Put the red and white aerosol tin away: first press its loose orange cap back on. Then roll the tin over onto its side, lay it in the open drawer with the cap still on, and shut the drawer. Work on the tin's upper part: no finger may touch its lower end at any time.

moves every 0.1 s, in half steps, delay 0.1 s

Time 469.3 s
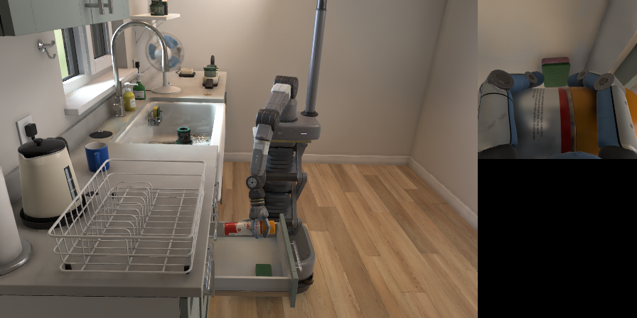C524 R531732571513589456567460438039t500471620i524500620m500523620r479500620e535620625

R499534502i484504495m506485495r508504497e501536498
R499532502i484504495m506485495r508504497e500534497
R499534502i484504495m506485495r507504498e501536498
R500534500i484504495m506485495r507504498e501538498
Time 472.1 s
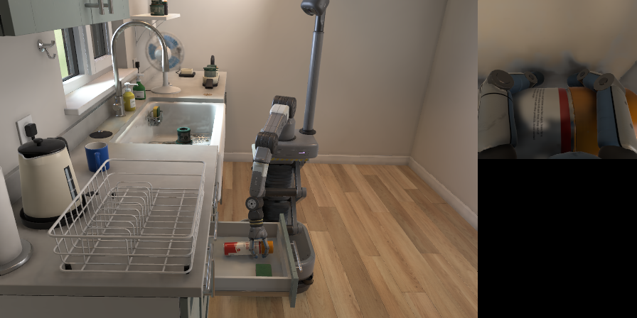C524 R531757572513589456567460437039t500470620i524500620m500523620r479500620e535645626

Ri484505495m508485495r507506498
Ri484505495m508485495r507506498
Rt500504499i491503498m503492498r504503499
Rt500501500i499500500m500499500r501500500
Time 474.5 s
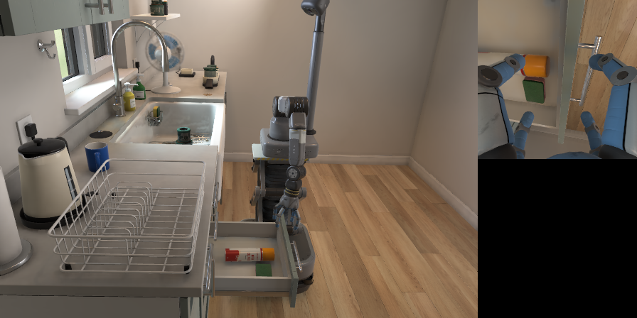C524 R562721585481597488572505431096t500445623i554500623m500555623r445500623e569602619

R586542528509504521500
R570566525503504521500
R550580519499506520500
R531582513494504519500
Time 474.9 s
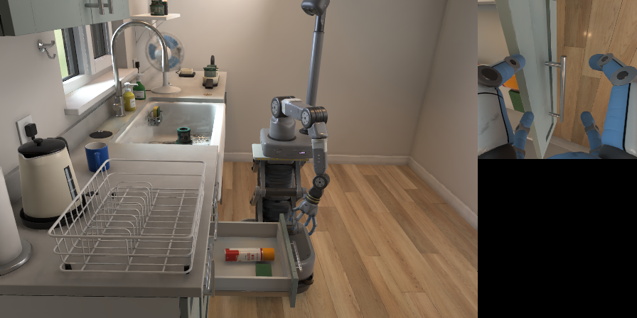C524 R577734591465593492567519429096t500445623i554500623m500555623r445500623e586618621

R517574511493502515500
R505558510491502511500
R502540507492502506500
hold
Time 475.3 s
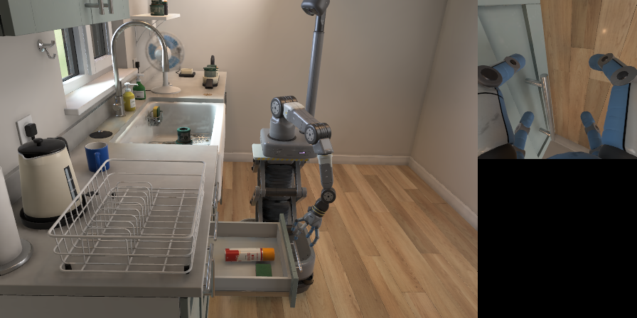C524 R579747592456589488564522426096t500445623i554500623m500555623r445500623e591634625

R499502502
hold
hold
R483496501500498500500
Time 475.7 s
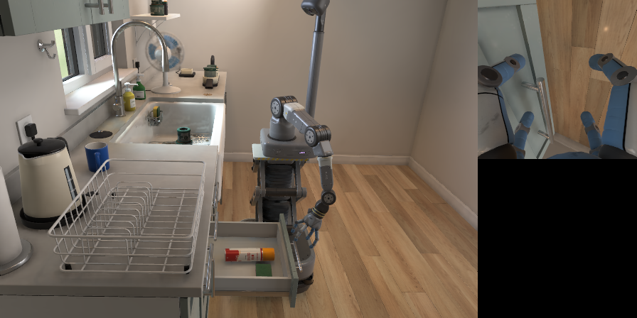C524 R579748592456589488564522426096t500445623i554500623m500555623r445500623e591635625

R469496500
R462498499
R457498501
R446498502499500502500
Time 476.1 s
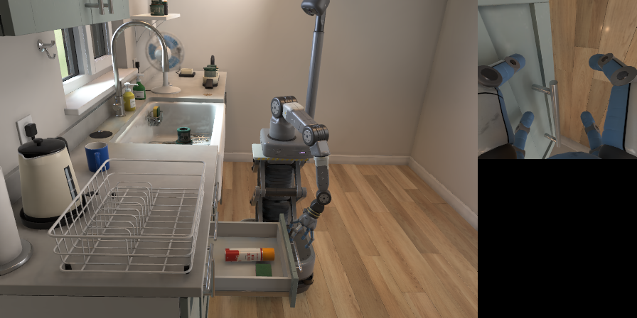C524 R572748592456589488564521427095t500446623i554500623m500555623r445500623e586633623

R432498500499500504500
R409500499499500507500
R395500497498500506500t500496500
R389500498496500507500t500495500
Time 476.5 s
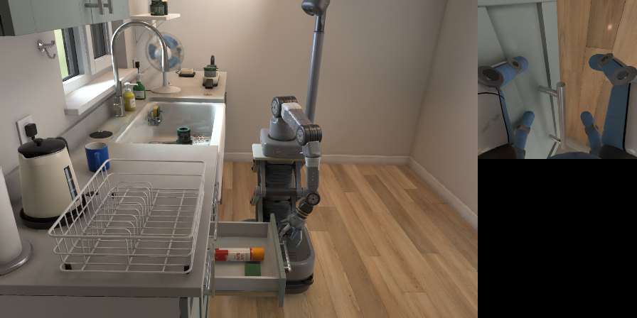C524 R554748592453587487563523426093t500448623i554500623m500555623r446500623e576632619

R388500499496500507500t500495500
R389500501498500509500t500495500
R389500501498500509500
R391500499496500507500t500494499
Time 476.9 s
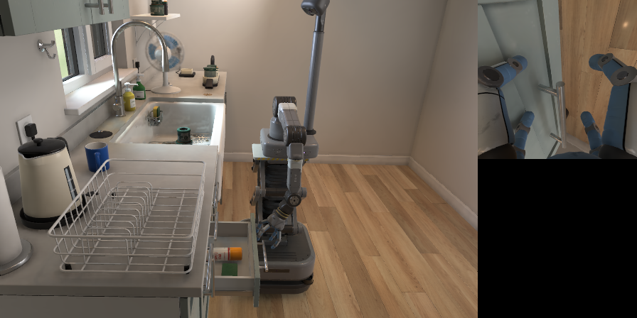C524 R531748592448584486562525425094t500447623i554500623m500555623r445500623e560634618

R391500499498502506500
R395500500498502506500
R401498500498500506500t500494500
R408498500498500506500
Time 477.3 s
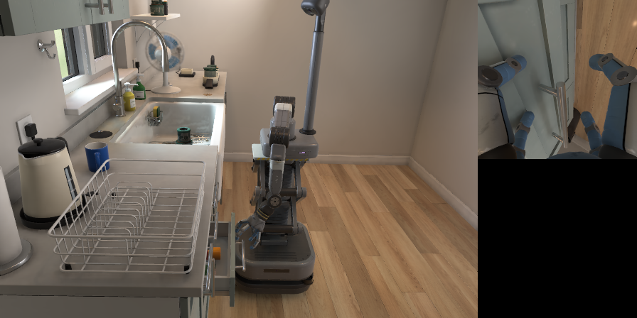C524 R509749591445582485560526424095t500446623i554500623m500555623r445500623e545636620

R416498500498500506500t500494500
R429498500498500506500
R439498501
R452498501499500504500
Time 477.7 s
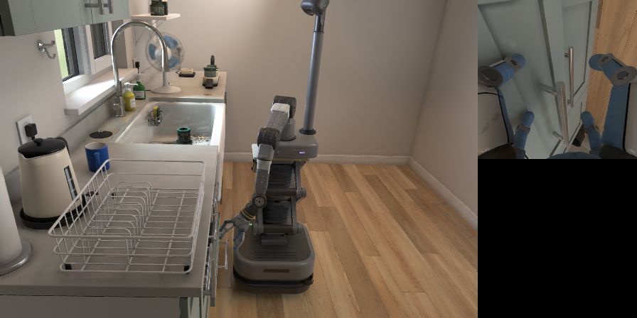C524 R493749591442580484559527424097t500444623i554500623m500555623r445500623e535640624

R463498500
R472498499499500502500
R476498501t500498499
Rt500502500
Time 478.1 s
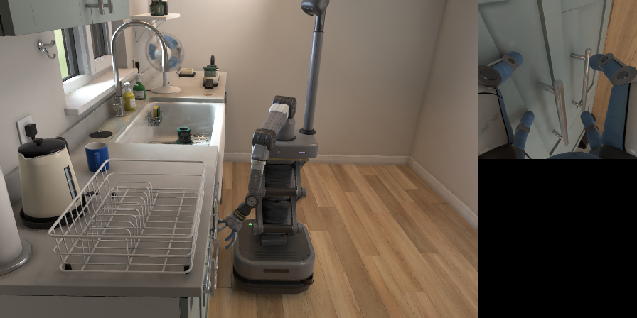C524 R486749591441579483558527423100t500441623i554500623m500555623r445500623e532641626

Rt500504500
R502498501
hold
R503498500
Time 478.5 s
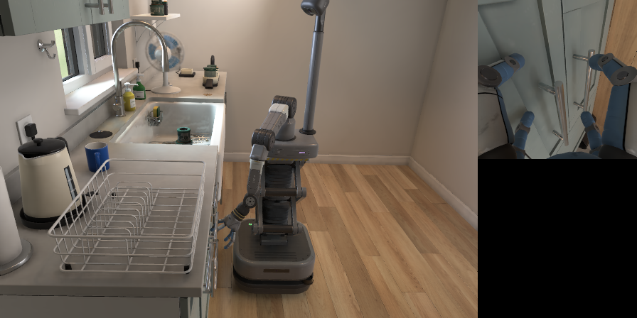C524 R486749591441579483558527424097t500445623i554500623m500555623r445500623e532642626

R518494500
R538490501
R557486501
R565482500
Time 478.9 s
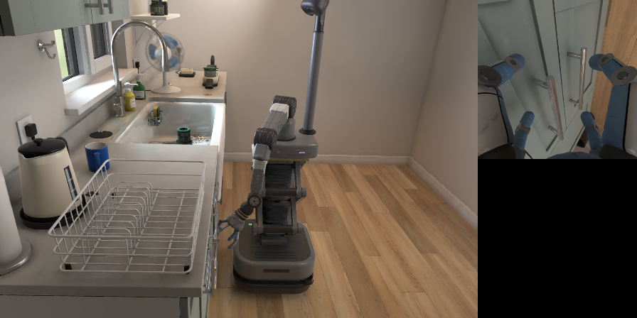C524 R493748591441579483558527424097t500445623i554500623m500555623r445500623e536638623

R565484500
R561486502
R548488502
R534490503
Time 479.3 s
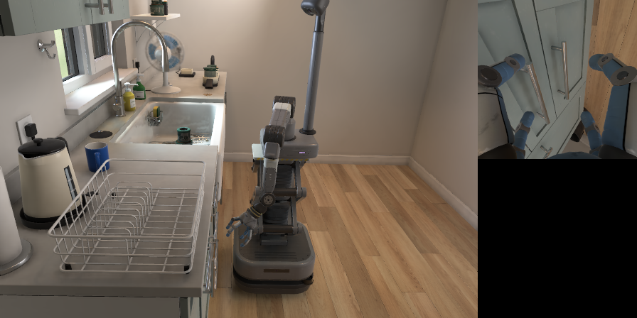C524 R506745591441579483558528424097t500445623i554500623m500555623r445500623e544634620

R517494501
hold
hold
hold
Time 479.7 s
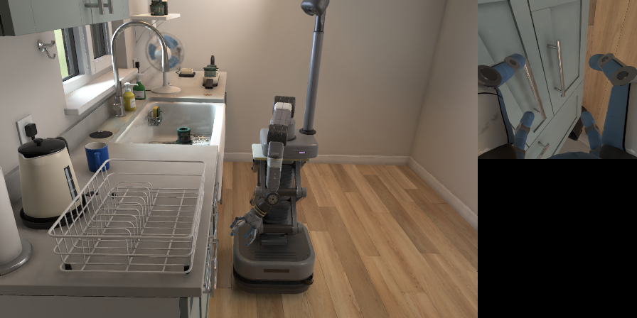C524 R508744591441579484558528423097t500445623i554500623m500555623r445500623e546633619

hold
R502498501
hold
hold
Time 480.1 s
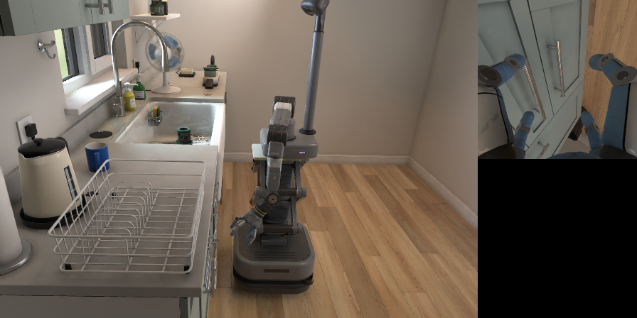C524 R509744591441579484558528424097t500445623i554500623m500555623r445500623e546633619

R499498502
hold
hold
hold
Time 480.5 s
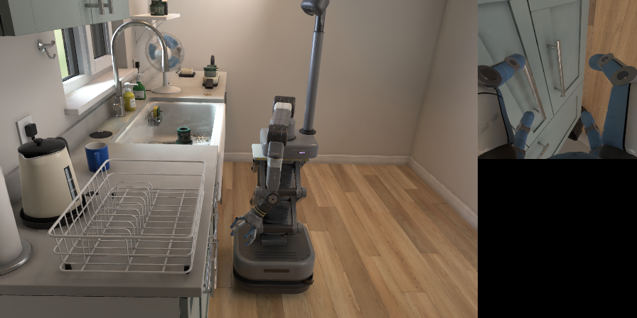C524 R508744591441579484558528423097t500445623i554500623m500555623r445500623e546633619

hold
hold
hold
hold
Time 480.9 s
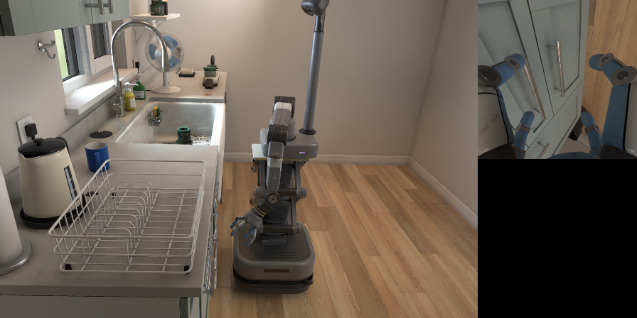C524 R508744591441579484558528423097t500445623i554500623m500555623r445500623e546633619

hold
hold
hold
hold
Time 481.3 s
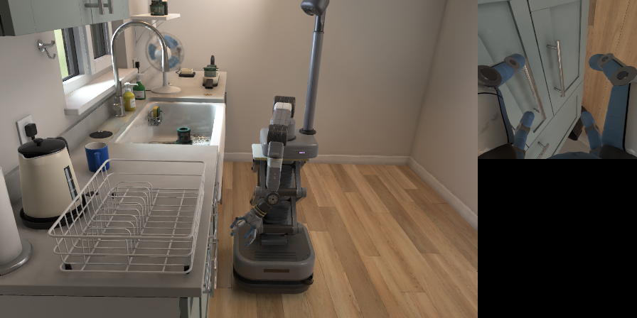C524 R508744591441579484558528423097t500445623i554500623m500555623r445500623e546633619

done
